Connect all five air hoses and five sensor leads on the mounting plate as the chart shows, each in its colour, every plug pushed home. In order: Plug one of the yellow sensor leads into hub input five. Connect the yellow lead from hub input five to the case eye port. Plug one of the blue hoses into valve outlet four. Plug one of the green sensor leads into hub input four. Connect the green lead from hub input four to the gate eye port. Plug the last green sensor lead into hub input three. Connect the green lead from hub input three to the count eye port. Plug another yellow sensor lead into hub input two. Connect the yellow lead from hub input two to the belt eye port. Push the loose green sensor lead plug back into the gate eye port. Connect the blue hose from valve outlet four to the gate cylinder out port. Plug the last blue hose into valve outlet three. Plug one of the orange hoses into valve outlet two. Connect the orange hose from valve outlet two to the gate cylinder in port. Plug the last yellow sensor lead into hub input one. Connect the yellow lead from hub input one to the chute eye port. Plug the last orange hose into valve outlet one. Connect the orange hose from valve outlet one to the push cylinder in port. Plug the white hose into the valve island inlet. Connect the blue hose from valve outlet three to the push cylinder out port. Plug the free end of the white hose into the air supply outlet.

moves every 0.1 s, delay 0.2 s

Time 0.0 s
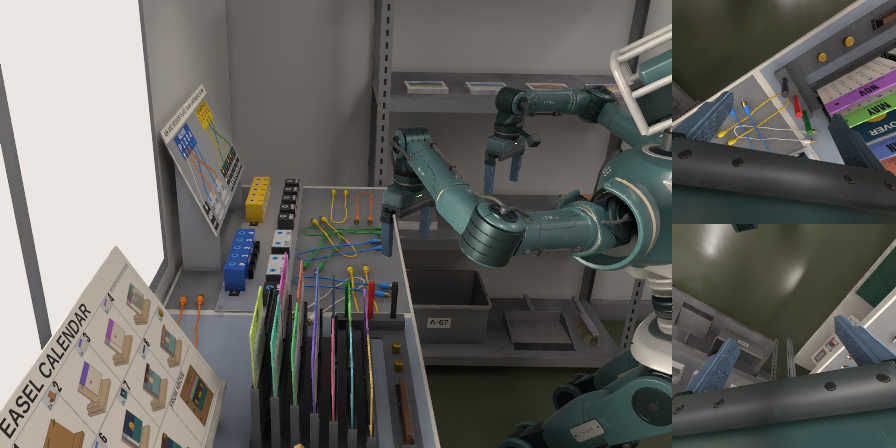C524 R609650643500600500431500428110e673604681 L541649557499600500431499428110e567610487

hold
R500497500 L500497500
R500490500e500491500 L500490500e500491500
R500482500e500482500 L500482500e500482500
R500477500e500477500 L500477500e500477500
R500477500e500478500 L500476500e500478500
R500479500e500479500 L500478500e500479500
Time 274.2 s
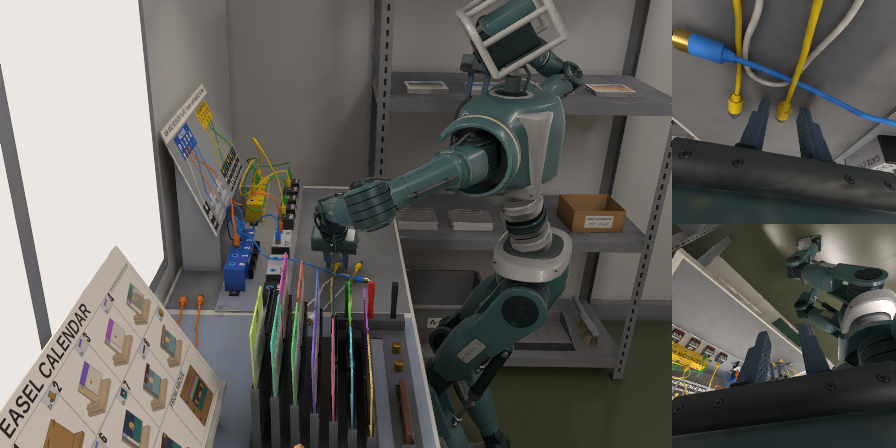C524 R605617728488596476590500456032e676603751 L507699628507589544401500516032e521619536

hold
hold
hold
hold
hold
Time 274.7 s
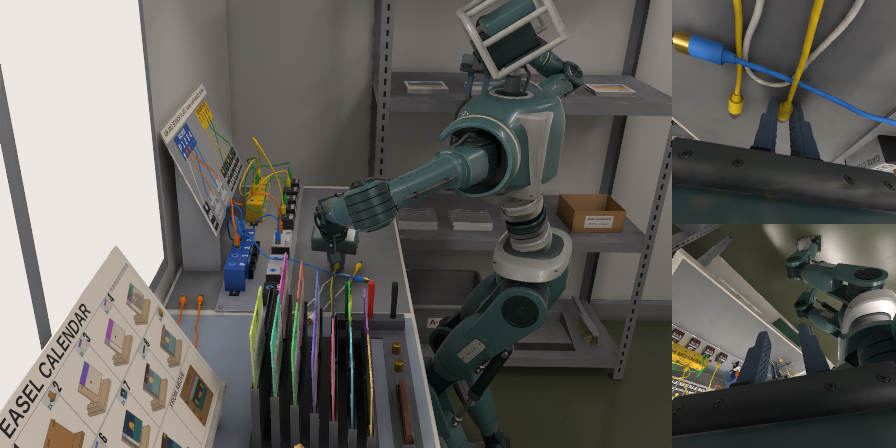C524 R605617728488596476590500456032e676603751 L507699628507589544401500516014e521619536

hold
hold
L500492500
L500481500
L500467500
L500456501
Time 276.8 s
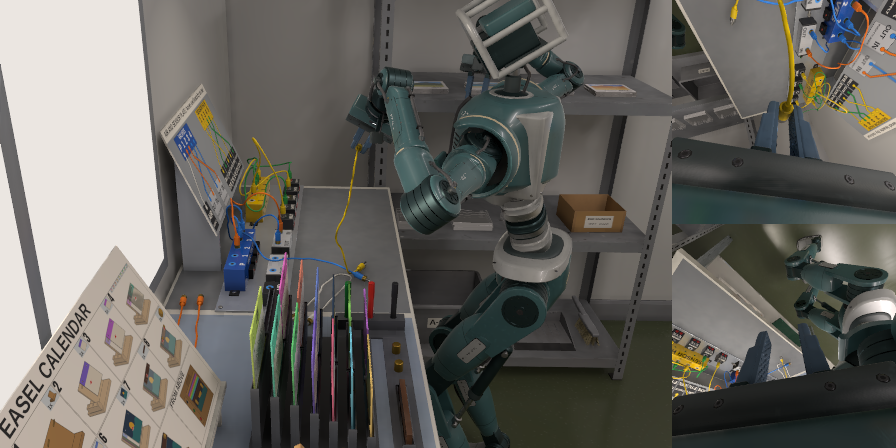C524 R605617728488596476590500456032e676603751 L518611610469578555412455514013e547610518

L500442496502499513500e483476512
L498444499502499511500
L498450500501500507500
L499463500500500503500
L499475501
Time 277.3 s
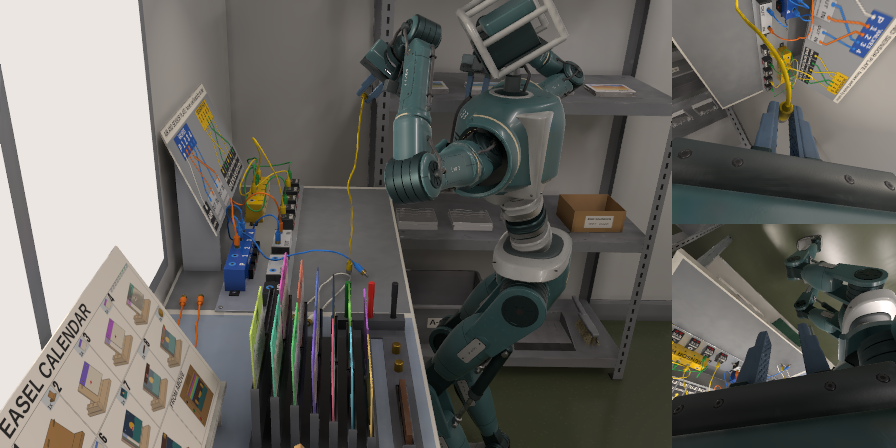C524 R605617728488596476590500456032e676602751 L519581607453568557423437512013e539600523

L500487500
hold
L500500500
hold
hold
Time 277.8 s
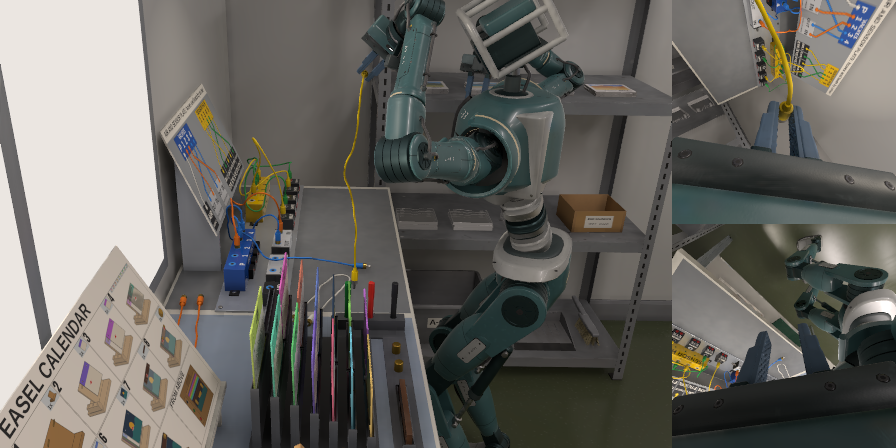C524 R605617728488596476590500456032e676602751 L519572607452567557424436512013e534593528

hold
hold
L499501501
hold
L500500500
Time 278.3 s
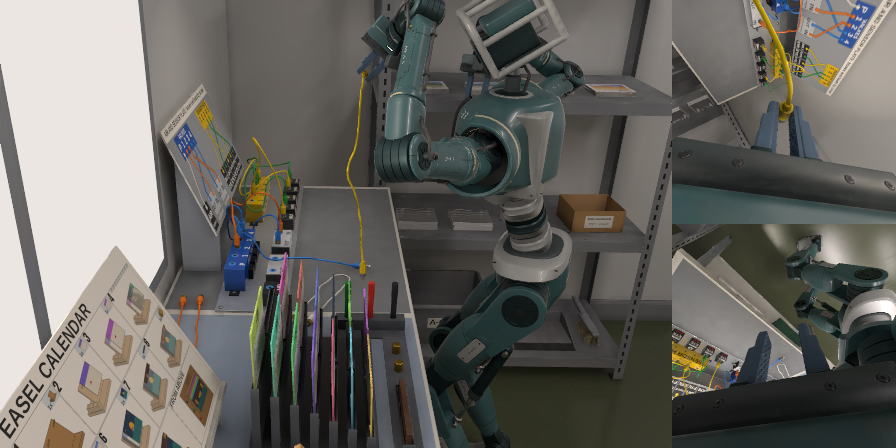C524 R605617728488596476590500456032e676602751 L519572607452567557424436512013e534593528

hold
hold
hold
hold
hold
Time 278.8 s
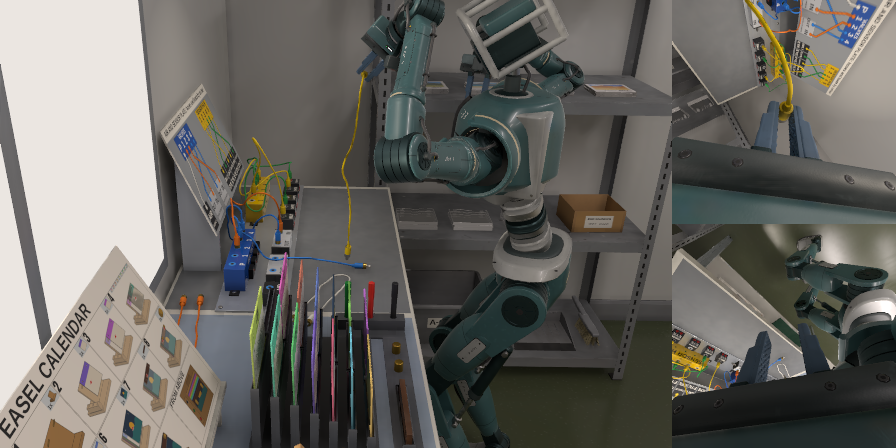C524 R605617728488596476590500456032e676602751 L519572607452567557424436512013e534593528

hold
hold
hold
hold
hold
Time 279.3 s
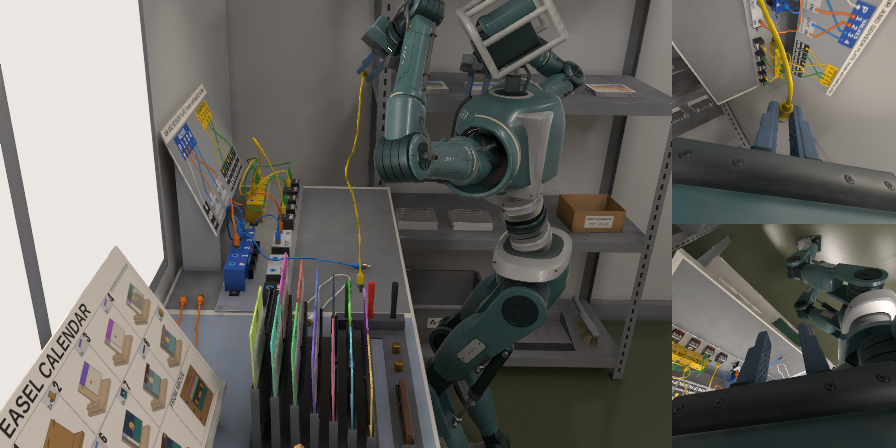C524 R605617728488596476590500456032e676602751 L519572607452567557424436512013e534593528

hold
hold
hold
hold
hold
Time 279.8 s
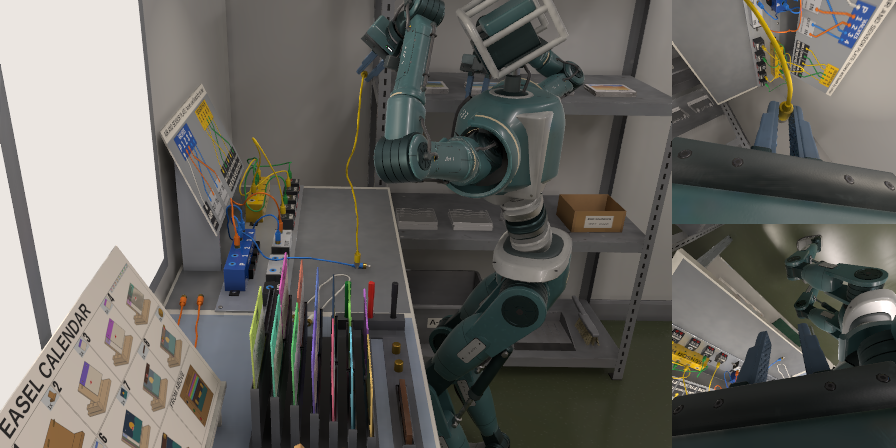C524 R605617728488596476590500456032e676602751 L519572607452567557424436512013e534593528

hold
hold
hold
hold
hold
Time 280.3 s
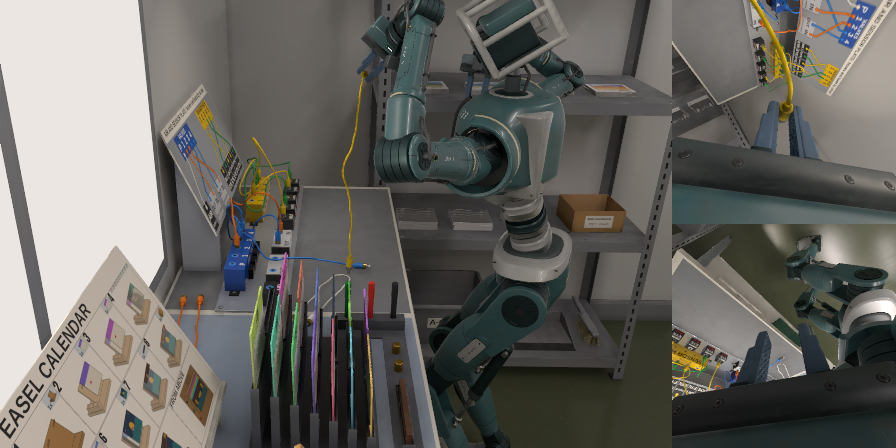C524 R605617728488596476590500456032e676602751 L519572607452567557424436512013e534593528

hold
hold
hold
hold
hold
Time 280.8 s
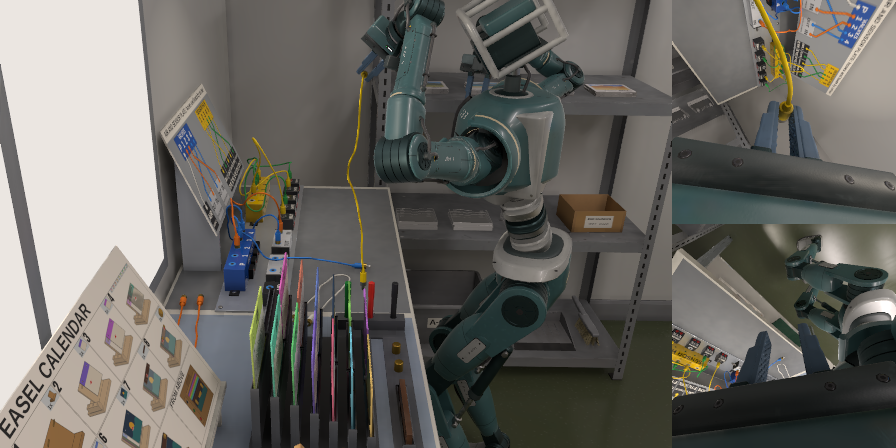C524 R605617728488596476590500456032e676602751 L519572607452567557424436512013e534593528

hold
hold
hold
hold
hold
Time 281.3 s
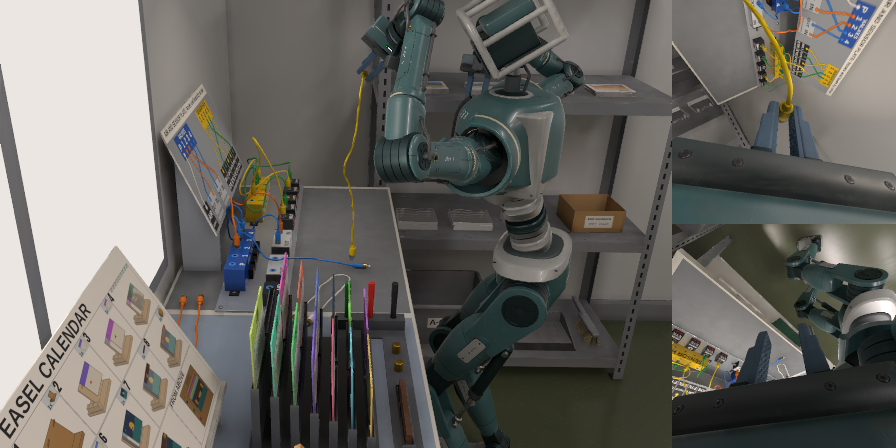C524 R605617728488596476590500456032e676602751 L519572607452567557424436512013e534593528

hold
hold
hold
hold
hold
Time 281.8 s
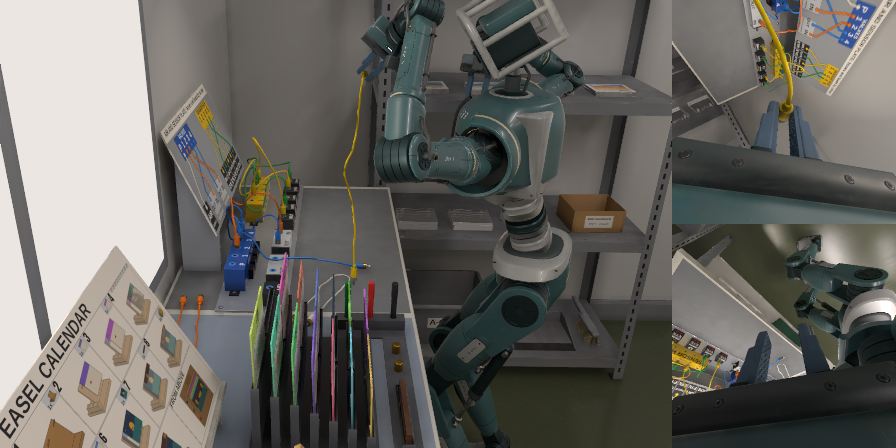C524 R605617728488596476590500456032e676602751 L519572607452567557424436512013e534593528

hold
hold
hold
hold
hold
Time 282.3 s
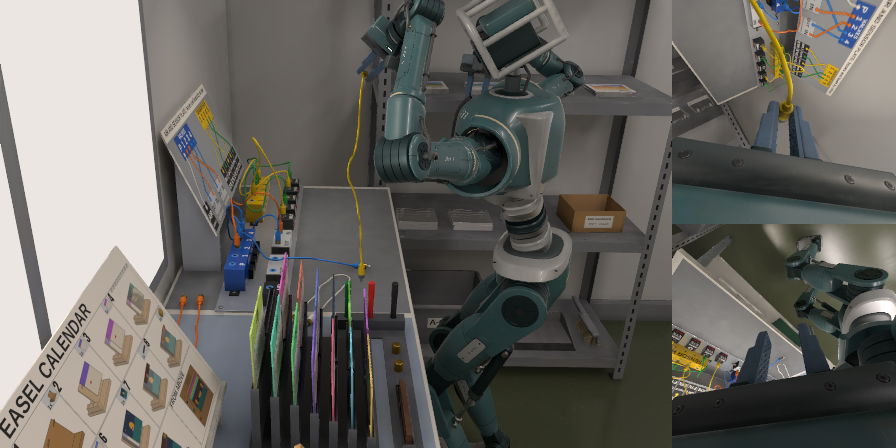C524 R605617728488596476590500456032e676602751 L519572607452567557424436512013e534593528

hold
hold
hold
hold
hold
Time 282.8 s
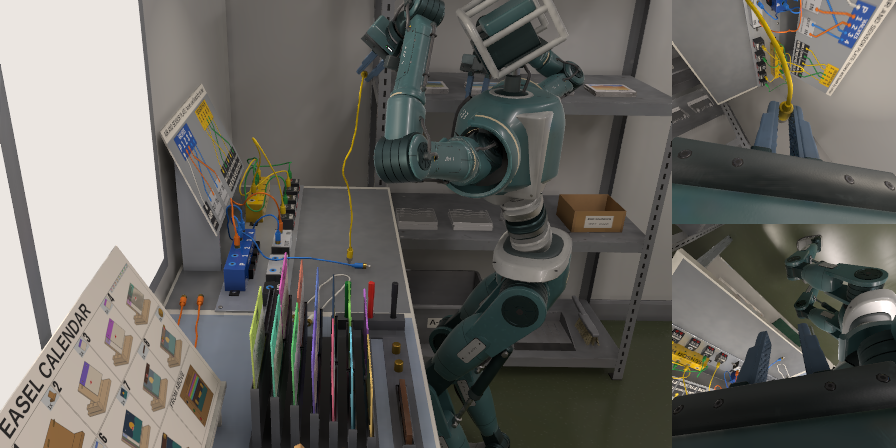C524 R605617728488596476590500456032e676602751 L519572607452567557424436512013e534593528

hold
hold
hold
hold
hold
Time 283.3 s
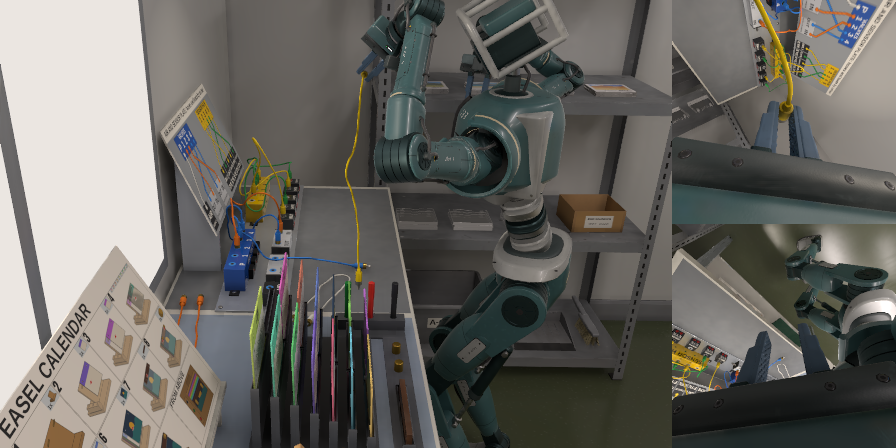C524 R605617728488596476590500456032e676602751 L519572607452567557424436512013e534593528

hold
hold
hold
hold
L500499505501500504500
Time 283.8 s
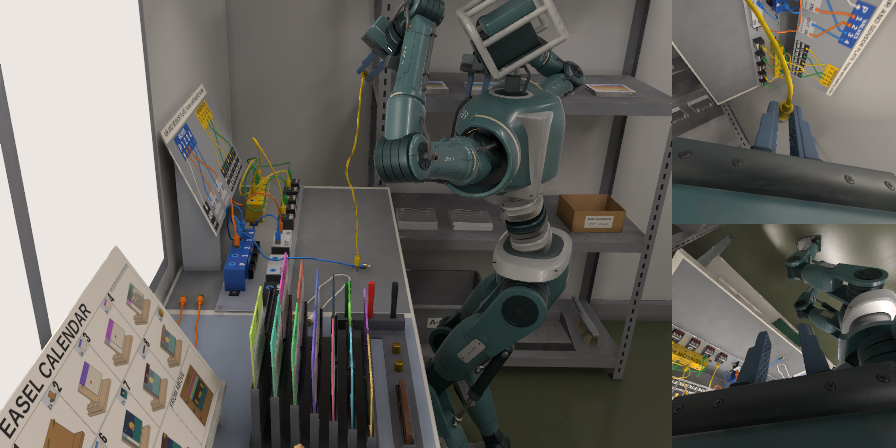C524 R605617728488596476590500456032e676602751 L519572607452567557424436512013e534593528

L499499511503500508500
L500499520504500509500
L501498528505500509500
L501498534505500507500e493487510
L502498537505500506500
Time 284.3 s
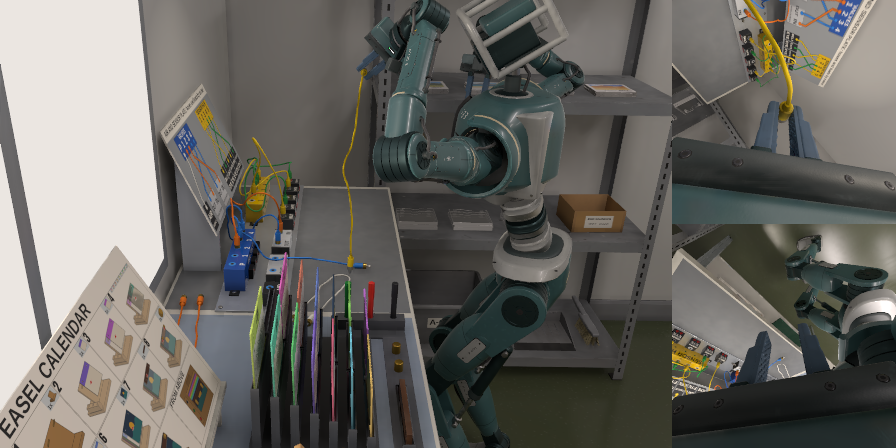C524 R605617728488596476590500456032e676602751 L519572614445559559431428509013e534592528

L502499538506501505500
L502499538506501504500
L502499537506500502500
L503499537506500502500
L503499537505501502500e491483523
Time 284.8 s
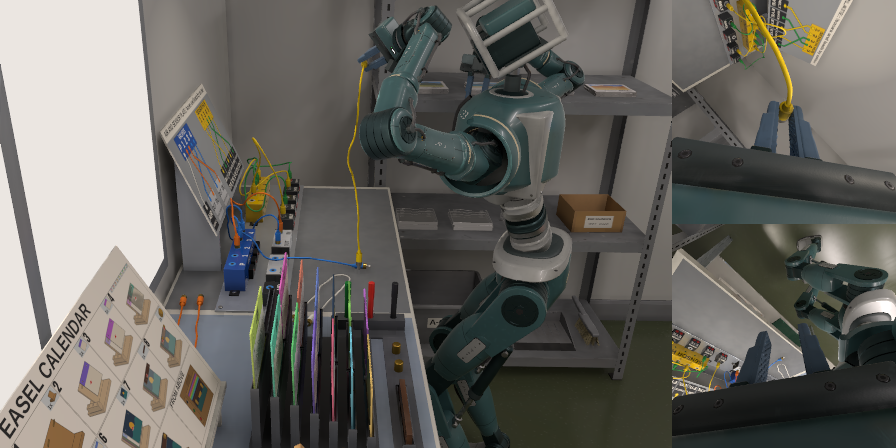C524 R605617728488596476590500456032e676602751 L520571634441547565438421501013e528584536

L502499537505501502500
L502499536504501502500
L502499536503501502500
L503499537503500502500
L503500537503500502500
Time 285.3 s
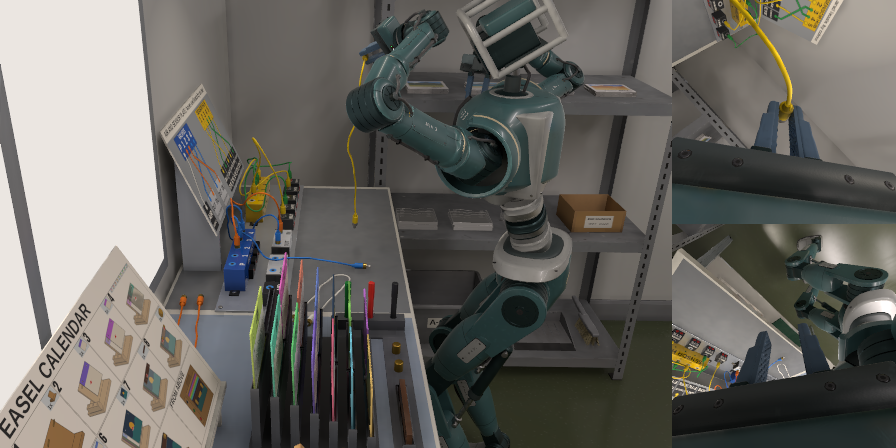C524 R605617728488596476590500456032e676602751 L522571654440540570441420495013e522575551

L502500537503501503500e496486531
L502500536502501503500e498486531
L502500536502500503500e499488533
L501502536502500503500
L501503537502500504500
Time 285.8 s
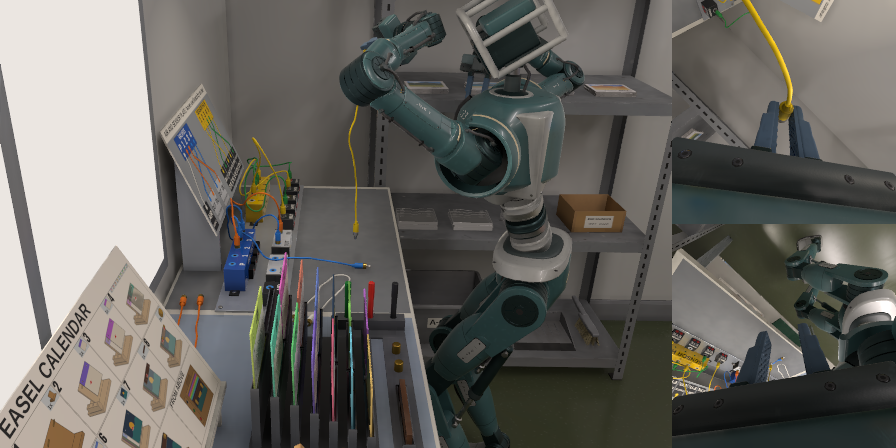C524 R605617728488596476590500456032e676602751 L523571675439534572444418492013e519567569

L500504536501500504500
L499505536501500504500
L498507535501500505500
L497510535501500506500e504498532
L496512534500499507500
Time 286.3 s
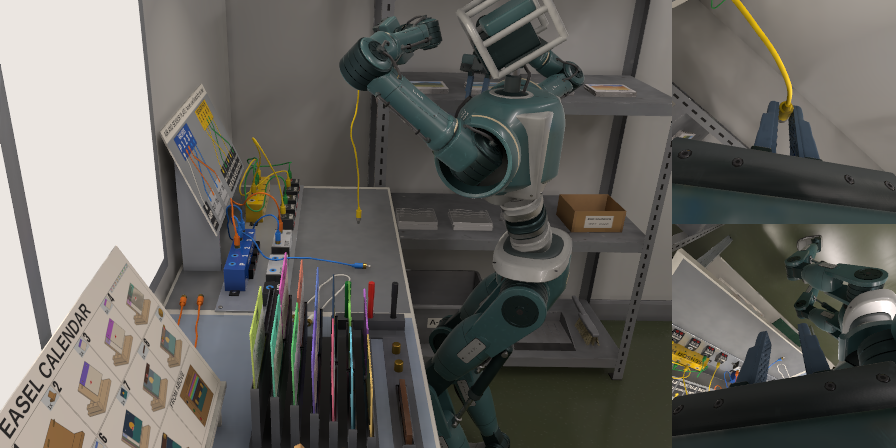C524 R605617728488596476590500456032e676602751 L523574695437528572450414489013e519564588

L493516532500499509500
L490521530498498510500
L486528524494497509500
L484535517488497509500
L481540507483497508500e502504515
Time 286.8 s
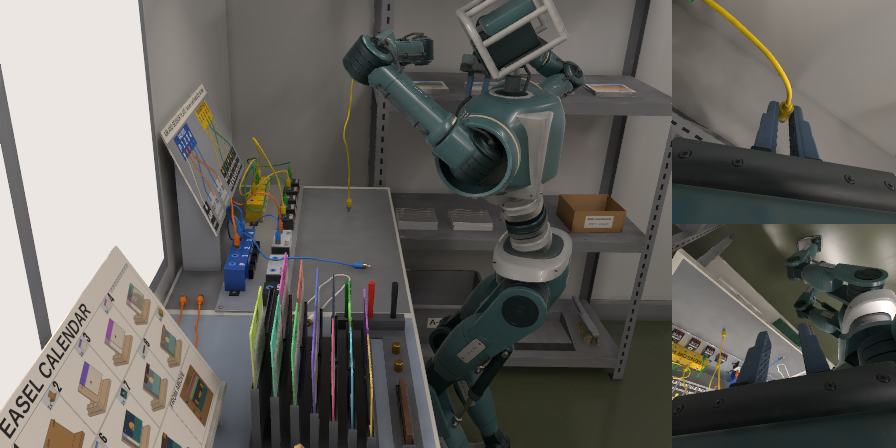C524 R605617728488596476590500456032e676602751 L519583712431520570464407490013e520565606

L478543498480497507500e501503509
L477543492479497505500e499504505
L477544489478497505500e498505504
L475544487476498505500e498506505
L471545487475498505500e497508506
